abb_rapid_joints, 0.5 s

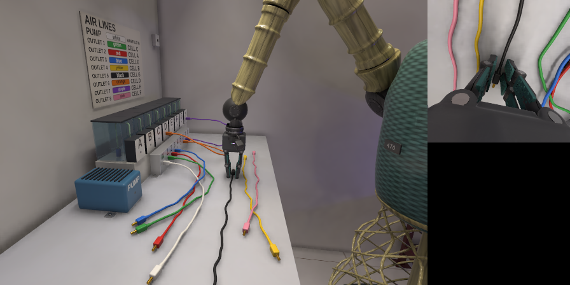R joints 143 -5 0 122 11 -21 91, 618 -195 18, 0 0 -100, 99 -14 0, 19. Torso joints 528. Base. Camera 689 629 379, 0 -96 -29, -100 0 1
MoveAbsJ [142.5,-4.8,0.2,121.9,10.5,-20.8,91.4], vmax, fine, tool0;
g_MoveTo 18.9;
Set_torso [528.5];
Set_base [0.0,0.0,0.0];

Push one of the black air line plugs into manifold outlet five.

MoveAbsJ [142.3,-4.8,0.2,121.9,10.5,-20.6,91.4], vmax, fine, tool0;
g_MoveTo 0.0;
